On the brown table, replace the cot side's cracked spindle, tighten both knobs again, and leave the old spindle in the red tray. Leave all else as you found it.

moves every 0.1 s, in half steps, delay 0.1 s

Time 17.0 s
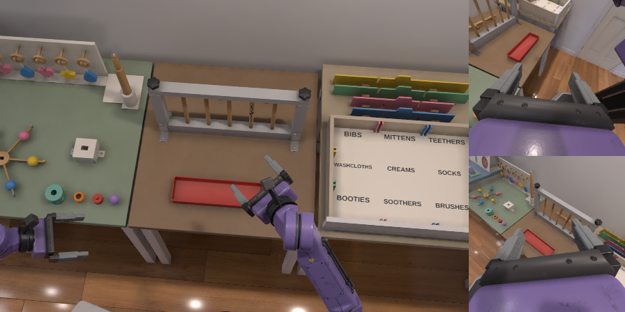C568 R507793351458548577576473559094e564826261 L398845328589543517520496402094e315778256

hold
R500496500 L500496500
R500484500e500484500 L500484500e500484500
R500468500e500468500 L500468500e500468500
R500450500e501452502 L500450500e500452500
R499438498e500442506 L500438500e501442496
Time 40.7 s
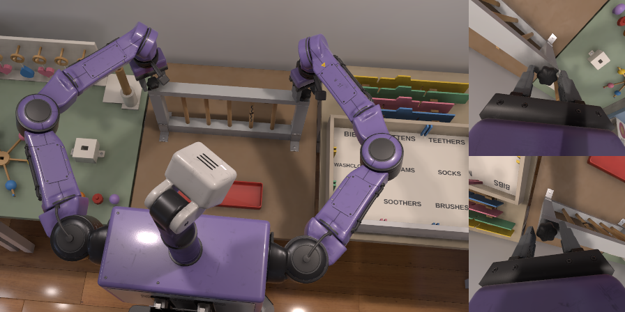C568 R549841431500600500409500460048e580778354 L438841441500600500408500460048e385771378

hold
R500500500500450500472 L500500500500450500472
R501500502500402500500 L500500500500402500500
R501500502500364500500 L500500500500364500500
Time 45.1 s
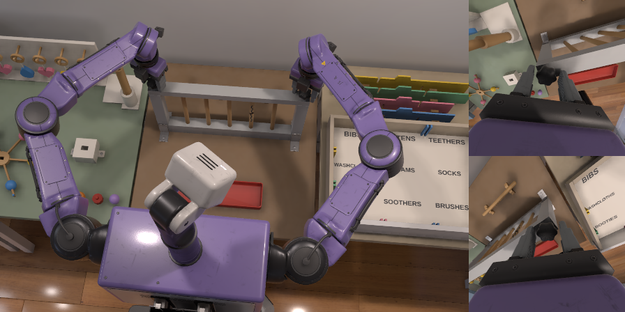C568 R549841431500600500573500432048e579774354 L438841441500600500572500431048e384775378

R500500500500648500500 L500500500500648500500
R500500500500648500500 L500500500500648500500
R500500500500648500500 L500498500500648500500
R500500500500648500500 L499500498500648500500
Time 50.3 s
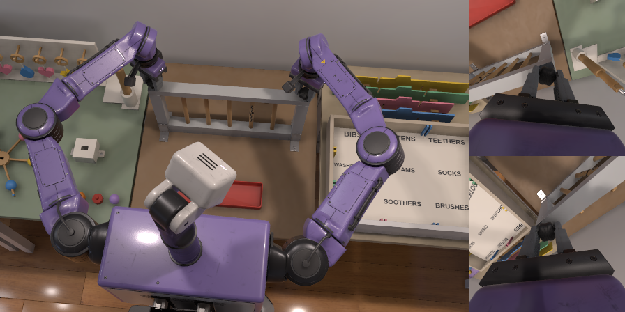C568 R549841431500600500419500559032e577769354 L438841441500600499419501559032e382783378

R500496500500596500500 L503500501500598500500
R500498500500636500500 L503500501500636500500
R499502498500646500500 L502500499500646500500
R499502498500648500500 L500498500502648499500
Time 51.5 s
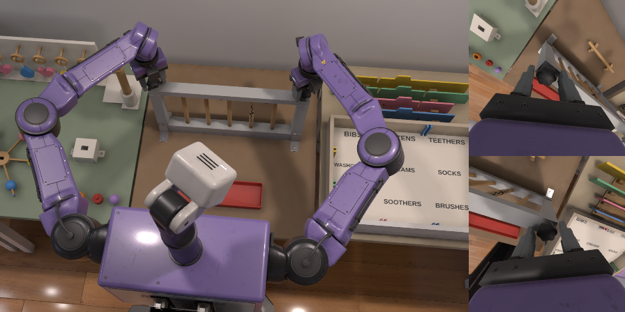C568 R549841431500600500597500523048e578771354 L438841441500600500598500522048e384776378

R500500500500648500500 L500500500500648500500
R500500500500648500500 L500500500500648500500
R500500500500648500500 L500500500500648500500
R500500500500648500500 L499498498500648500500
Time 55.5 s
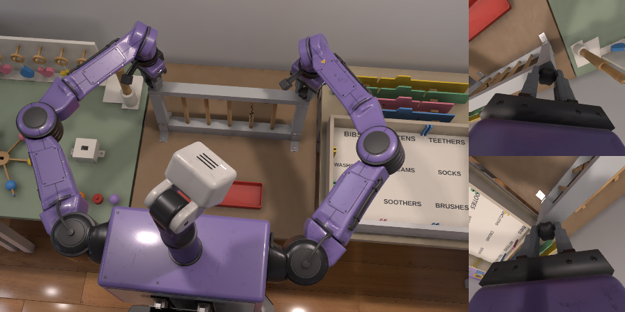C568 R549840431500600500420500560032e577768354 L438840441500600500421500561032e383783378

R500494500
hold
hold
hold
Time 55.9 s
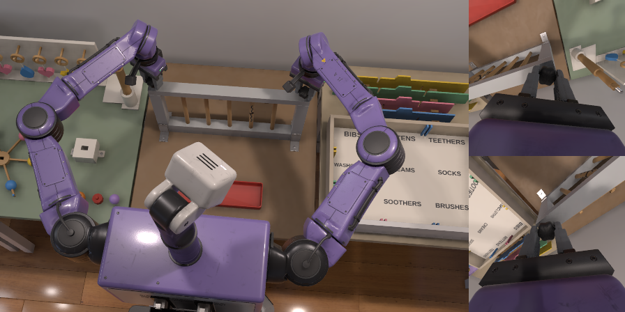C568 R549839431500600500418500557032e577768354 L438839441500600500418500558032e383782378

R499486498 L500484500
R499472496500502500500 L501468496500504500500
R497460478500508500500 L499458473500526500500
R495460455500516500500 L496462444500554500500
R493472418500528500500 L493474410500586500500
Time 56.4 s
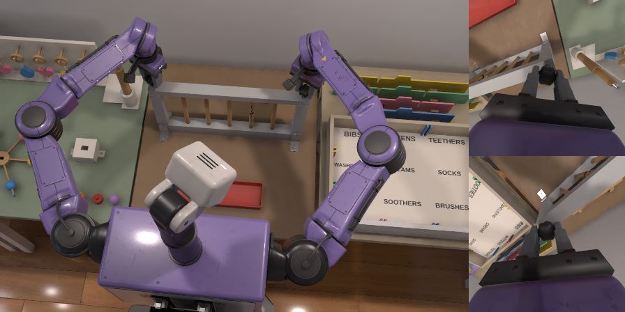C568 R549835430500600500419500559032e579765351 L438834440500600500423500564032e380779377

R491484391500536500500 L492486387500610500500
R490494375498542501500 L491498372498624501500
R488500371498544501500e564508421 L493504372498630501500
R490514381498546501500 L492518382498630501500
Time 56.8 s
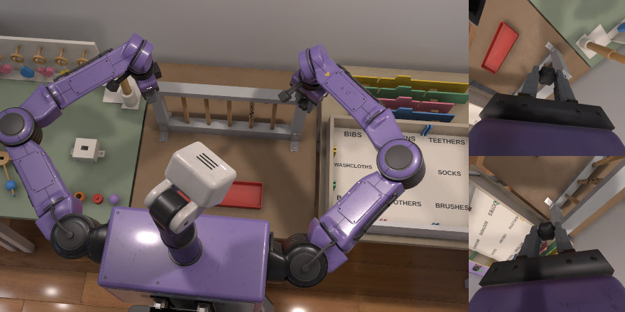C568 R547832412500600501433499574032e590763339 L437832421500600501475499597032e368777369

R490532396497548499500 L494534401498630501500
R493560422497548499500 L497562427498630501500
R494586445498548501500 L499586452498630501500
R496612470500548500500 L497608473498630501500
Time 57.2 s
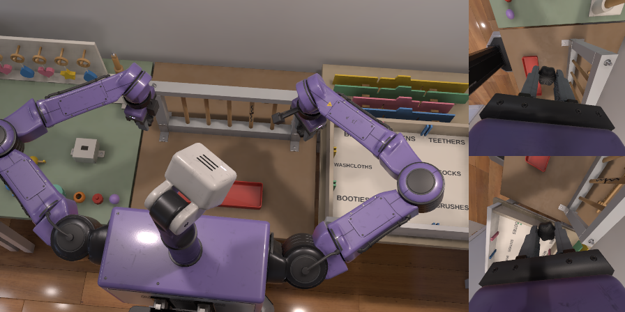C568 R545838395501600500456500590032e596768331 L436839405500600501550500587032e362778365

R497630486500550500500 L498618488498630501500
R498638494500550500500 L498626494500630500500
R500638500501548502500 L499628498499630498500e514542516
R501640504503546501500 L501630502499630498500
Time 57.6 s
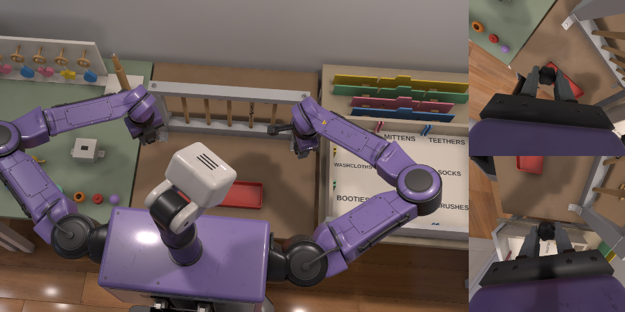C568 R545860393501600499484501599032e596776335 L435859403499600500596501528032e364783366

R501640508503546501500e483564537 L502634506499630498500
R502640512502546499500e479568539 L502638512502630499500
R501638516502544499500 L501640516502630499500
R502638518502544499500 L499640517502628499500
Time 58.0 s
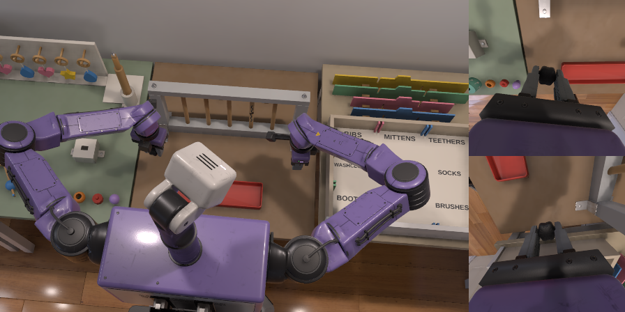C568 R545884394500600499511501599032e592787342 L436882404500600499588500453032e369791371

R501632516503540501500 L499634517501622497500
R500608513501530502500 L500616513501594497500
R501580508 L501590508502558499500
R499548504502508499500 L501558504502526499500
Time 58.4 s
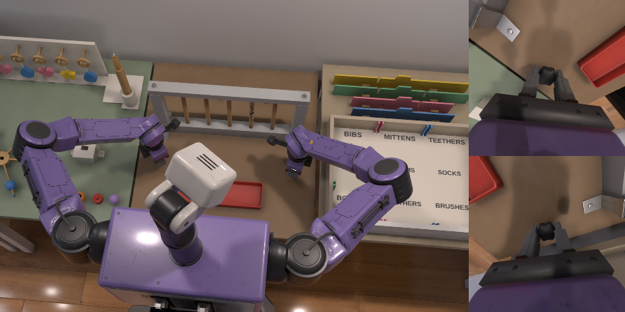C568 R545905396500600499532501595032e587798347 L436904406500600499541499409032e377800375

R500530500502502499500 L501534502
R500514500
L500506500500500500500
hold
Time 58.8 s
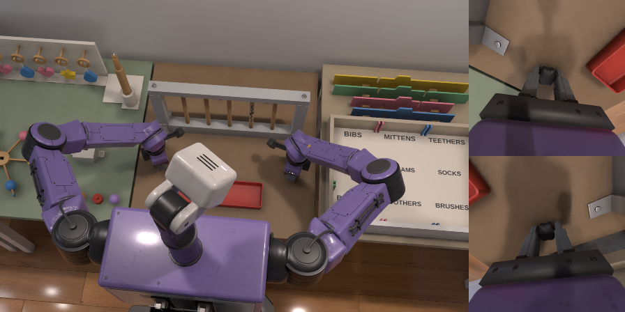C568 R545910396500600500534500594032e585800348 L436910406500600500535500406032e379802375

L500500500
hold
R500500500500500500524 L500498500500500500524
hold
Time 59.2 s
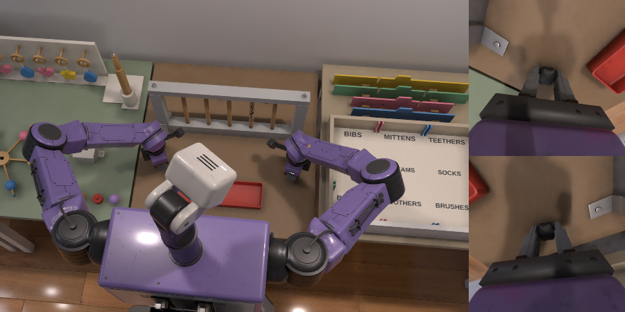C568 R545910397500600500534500594034e585800348 L436910406500600500535500406040e379802375

L500500500
hold
R500496500 L500498500
R500482500 L500484500
R500462500 L500464500
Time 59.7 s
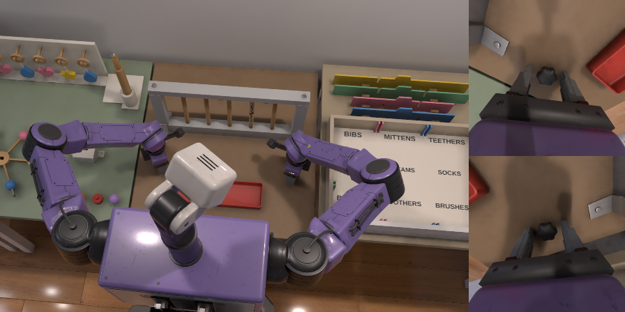C568 R545910397500600500534500594056e586799348 L436910406500600500534500406056e379802375

R496428499501500502500 L502434499
R488398502502498506500 L506406500501502496500
R466378505503496516500 L518382502502508487500
R444370510504492524500 L531368504504514475500
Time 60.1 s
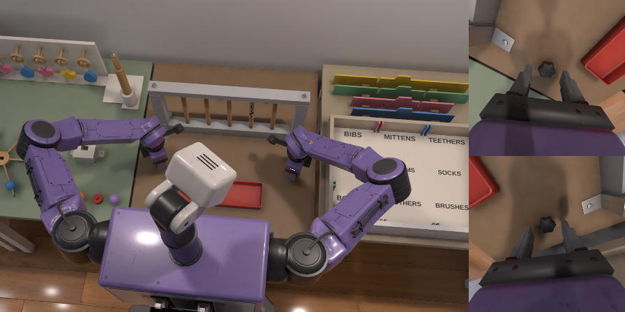C568 R544898397498600501533500594056e590792344 L436899407501600500534500406056e374794374

R428366512506488532500e528464465 L542362505504520467500
R421364516507486534503e524472471 L546360504504522463503
R418364515508486535500 L548360505504522463500
R418364515506488536500 L550360504504522463500
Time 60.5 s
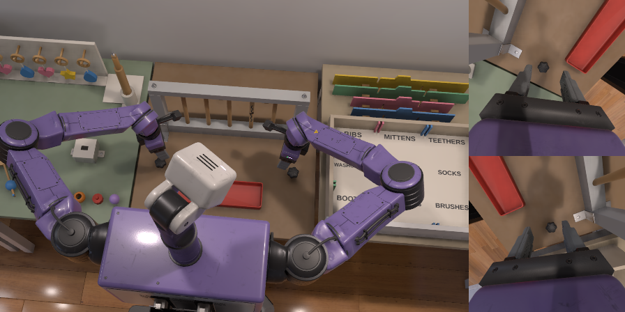C568 R533875399481598504527501596059e594786339 L443875407520598502523497403059e365785368

R418364515506488538500 L551358506504522461500
R419364517506488538500 L549358507504522461500
R418368521508488537500 L549366513504522463500
R419374529508488535500 L550378523505520465500e494496494
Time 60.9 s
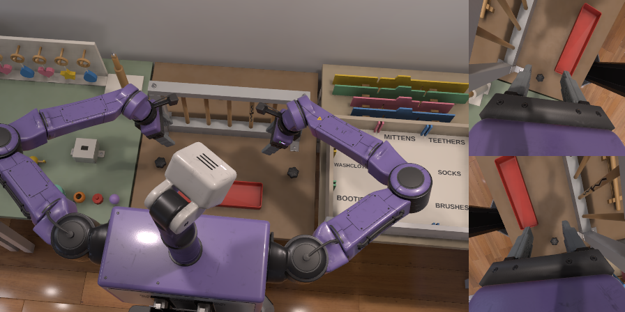C568 R519852402460591506520502598059e595782338 L451851408541591501510496401059e360781363

R422400551506488532500 L549404547504518467500
R426430575505490528500 L551434571502516470500
R429464604504492524500 L551466601502514474500
R432488624503494522500 L553490619503512478500
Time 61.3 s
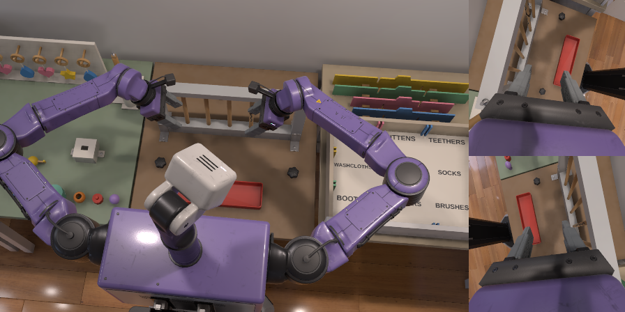C568 R506835411444583506513501599059e589781346 L460835416557582497498498400059e365782367

R436506631504494520500 L549506621502510482500
R441516621504494518500 L545520607503508484500
R455534587 L532536571503504489500
R470552548503500508500 L521554537
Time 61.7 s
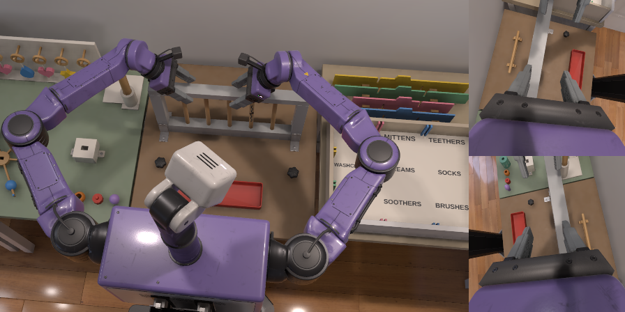C568 R495835432435576505508501600059e574786359 L468836436565575494492499400059e379787377

R482566521 L513564513
R489568506 L511562501
R494556502 L508550499
R498540501 L504536501
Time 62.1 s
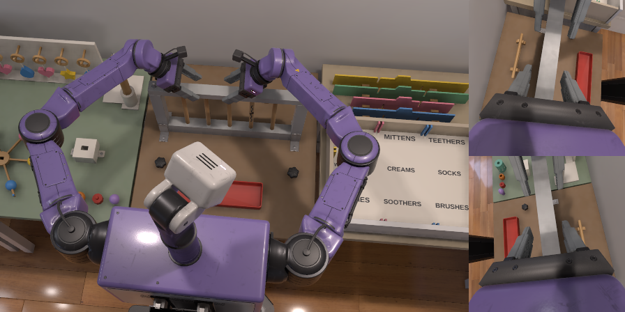C568 R492846436433574506509500600059e570792361 L471846439567574494492500400059e382792378

R498520501 L502518499
R497508499500500500461 L499508498500500500461
R499502498
hold
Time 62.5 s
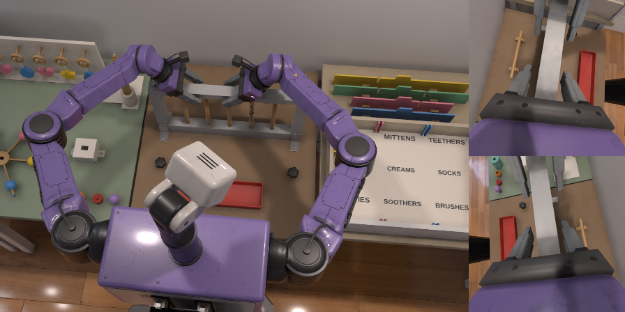C568 R491849437433574506509500600039e569794362 L471850438567574494492500400040e382793378

hold
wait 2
R499492498 L501492502
R499484498 L501484502
R499466496 L501464502
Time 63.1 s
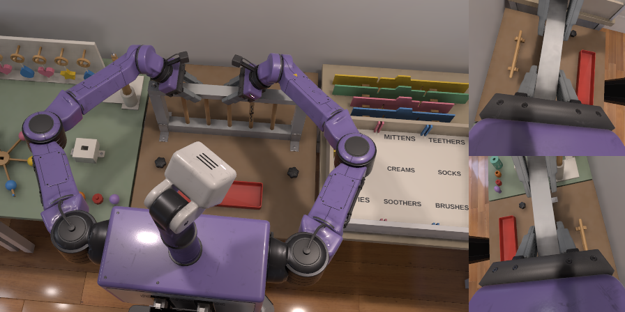C568 R491849437433574506509500600039e569793362 L471849438567574494492500400039e382793378

R499448496 L501448502
R499438496 L501438502
R499438496 L501436502
R499450496 L500450500
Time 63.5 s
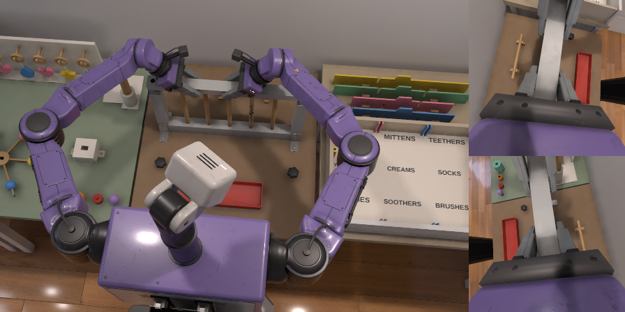C568 R491840437433574507510500600039e570789361 L471840438566575494491500400039e381789378

R499464496500498500500 L501464502
L501480502
R499490498
hold
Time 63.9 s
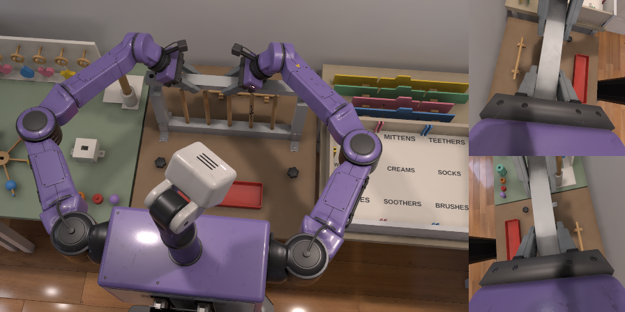C568 R491836437433574507510500600039e571787361 L471836438566575494491500400039e381787378

hold
hold
L500498500500500500519
hold
hold
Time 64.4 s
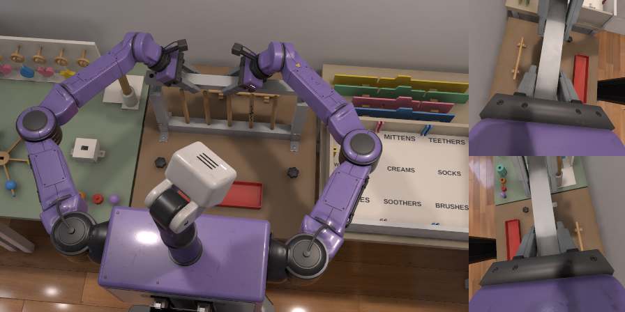C568 R491836436433574506509500600039e571787361 L471836439566575494491500400058e381787378

hold
L497496499
L494486500
L489468499
L481442500
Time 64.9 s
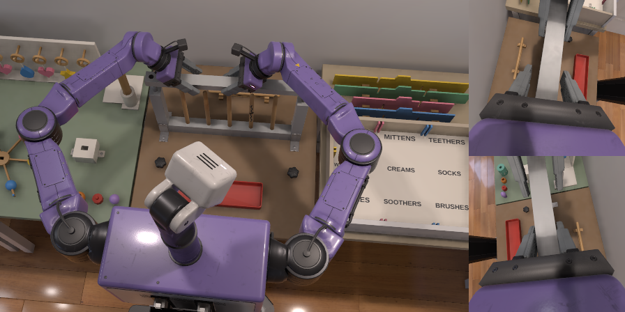C568 R491836436433574506509500600039e571787361 L471835439566575494491500400058e381786378

L473420496502496499500
L471422472501484497500
L475442437503470497500
L479470399504454494500
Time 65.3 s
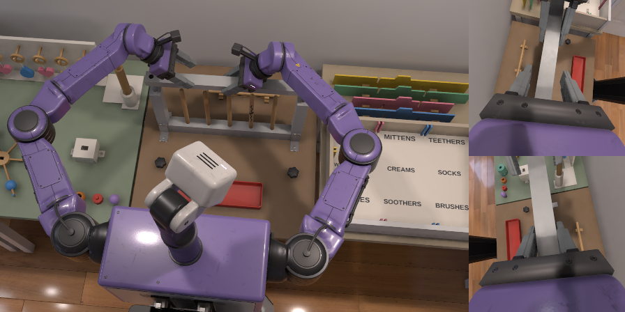C568 R491836437433574506509500600039e571787361 L467823437567574498496500400058e372781373

L485490379506444494500
L500510380506438492500
L520526396505436490495
L551550432505438490500
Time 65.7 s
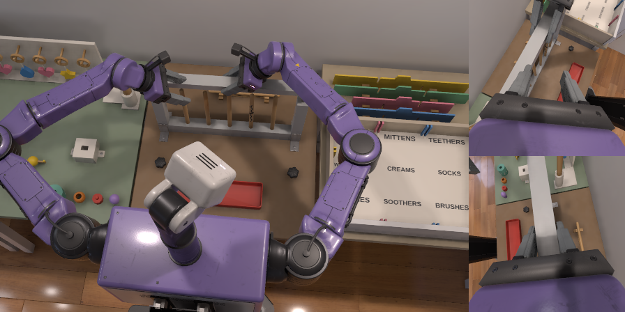C568 R491836436433574506509500600039e571787361 L464822418566572523529505404058e357779359

L575570466505438490496e542514545
L593586494506438492500e581536583
L601594506508436491496
R500496500 L605596511509434489500
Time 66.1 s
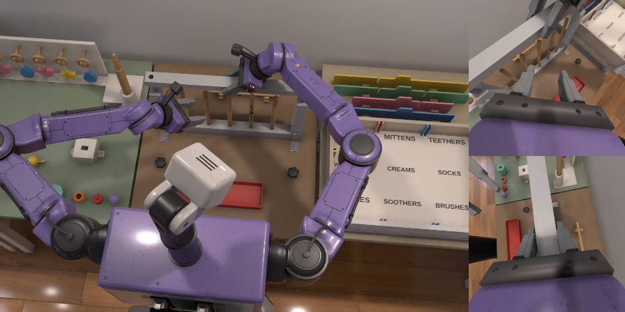C568 R491836436434574506509500600039e571787361 L476834412556568548561505421045e367783370

R499494498 L607598511509434489496
R501488497 L604596509509434489500
R501484497 L600596509508436491496
R501478497 L596598510508436493500
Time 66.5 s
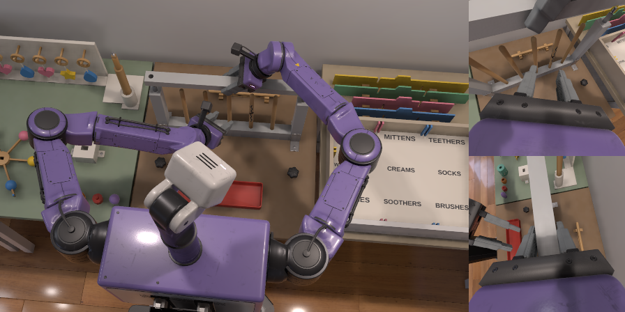C568 R491835436434574506509500600039e571786361 L494850414538562568586504449037e396795382

R499476498 L589598514506438494500
R500470500 L570598527506448494500
R500470500 L547594545504458494500
R500470500 L524588564503472497500
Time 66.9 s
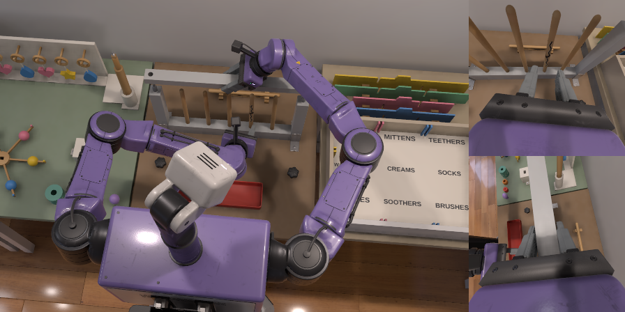C568 R492831436433574506509500600039e571785361 L508867418516558580598501480037e423807380

R497472499 L510574575501480497500
R497472499 L502552575
R499472498 L501532567
R499472498 L499516553
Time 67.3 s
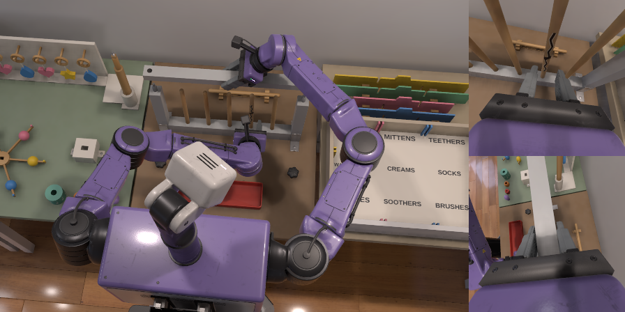C568 R491826436433574506509500600039e571783361 L511879430508557582600500491037e431814376

R499472498 L500508538
R500474500 L497504522
R500478500 L499500511500500500463
R500484500 L499500503
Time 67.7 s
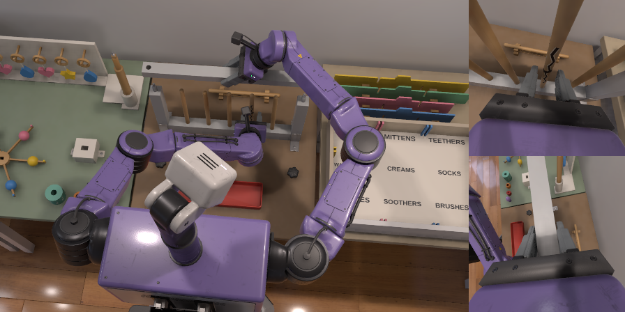C568 R491822436433574506509500600039e571781361 L511880436507557582600500491032e432815375

R499490498
hold
hold
hold
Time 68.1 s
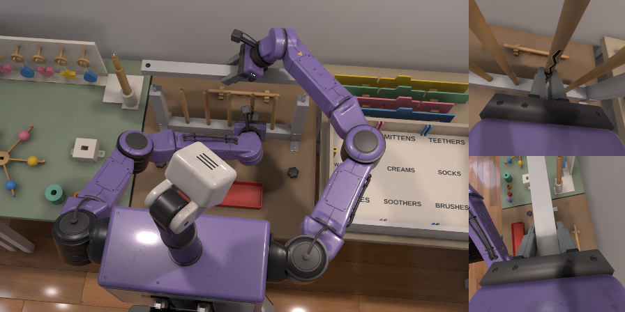C568 R491821436433574506509500600039e571780361 L511880436507557582600500491012e432815375

R500498500
hold
L500494500
L500484500
L500462500
L500436500
L497424491501498489500
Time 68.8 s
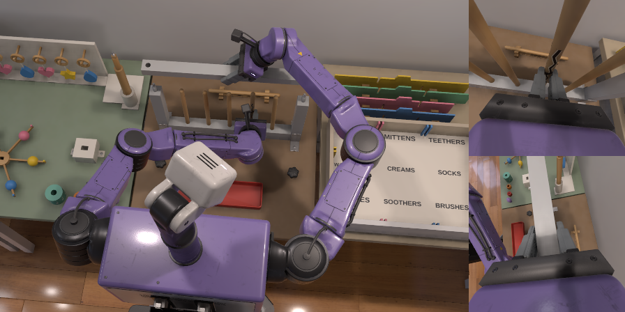C568 R491821436433574506509500600039e571780361 L511875436507557582600500491012e431812377

L489428474501496470500
L477450451501492447500e414506514
L467482433501490428500
L461508420496488413500
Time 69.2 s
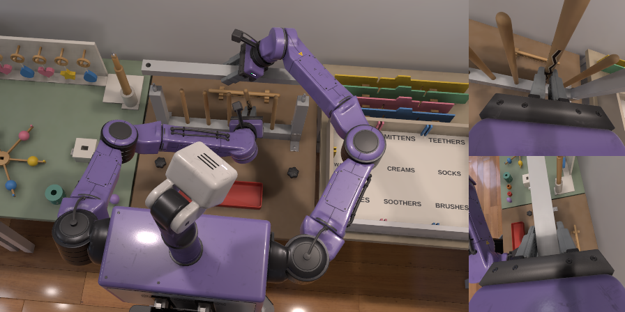C568 R491821436433574506509500600039e571780361 L508866430518554582597476495012e418811380

L458526413488488407500
L457536411473488408500
L459542410461492414500
L461546416447494423500
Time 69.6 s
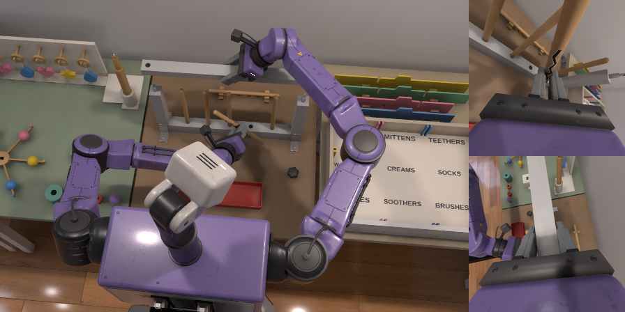C568 R491821436433574506509500600039e571780361 L501871415540549578571430507012e398823373

L463546422437498432500
L464546425428498442500
L467546427422498450500
L468544429415492459500
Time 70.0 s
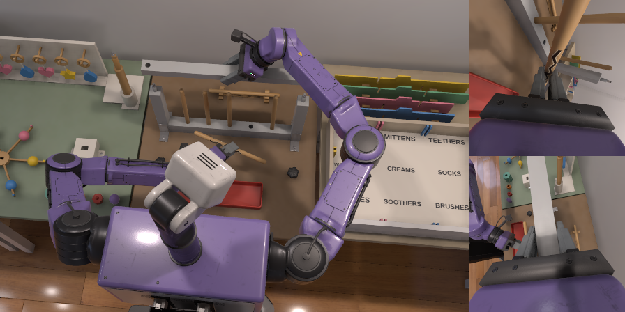C568 R491821436433574506509500600039e571780361 L495879402558558557542418540012e382827364

L470544430410484471500
L471540432408478483500
L474538435408474495500
L476536436408472501500
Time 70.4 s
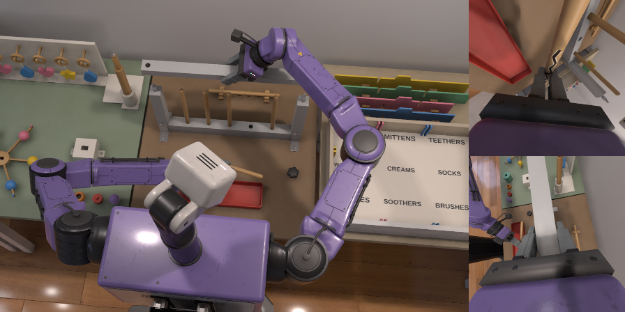C568 R491821436433574506509500600039e571780361 L490886391562572529525446580012e375824362

L478538440407472506500
L482546445418474507500
L486560458436480505500
L493562473459488503500
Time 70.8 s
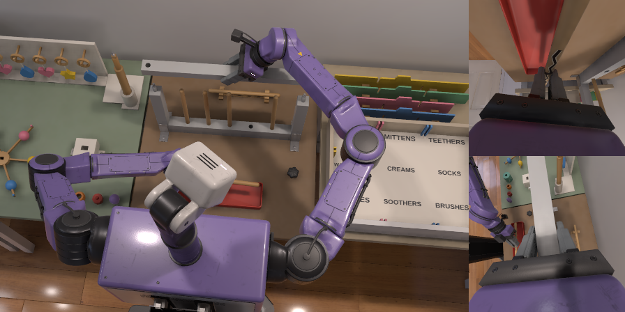C568 R491821436433574506509500600039e571780361 L487893382558582501511491599012e376824363

L496552487
L498532494
hold
hold
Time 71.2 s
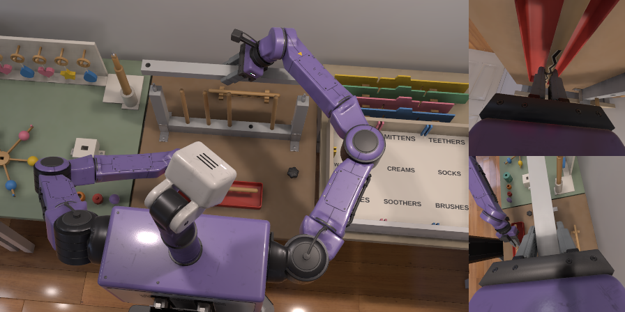C568 R491821436433574506509500600039e571780361 L486900380557582495509500600012e378826363

hold
hold
L493514498
L488530496500502500500
L487542494
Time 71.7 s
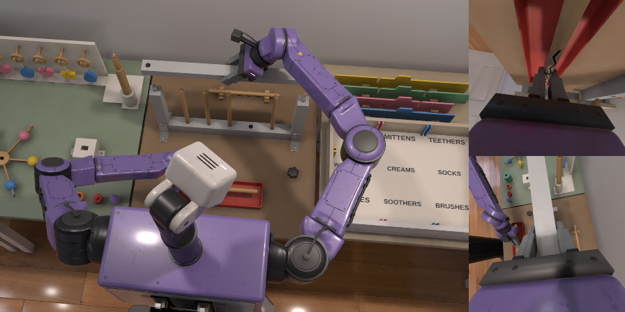C568 R491821436433574506509500600039e571780361 L486901380557582495509500600012e378826362

L494540496
L499532496
L499520498
hold
